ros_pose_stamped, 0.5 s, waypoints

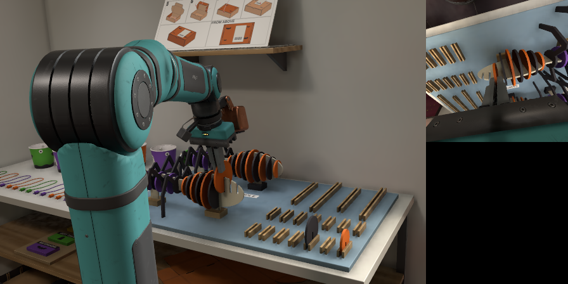R 570 193 155, 26 1 -97, -3 100 0, 4. Camera -346 -433 475, 80 56 -22, 56 -83 -6
pose: {position: {x: 0.5700, y: 0.1930, z: 0.1545}, orientation: {x: -0.015, y: 0.991, z: 0.001, w: 0.130}}
gripper: {position: 0.0038}

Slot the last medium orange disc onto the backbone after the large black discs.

pose: {position: {x: 0.5701, y: 0.1919, z: 0.1138}, orientation: {x: -0.015, y: 0.991, z: 0.001, w: 0.132}}
gripper: {position: 0.0000}
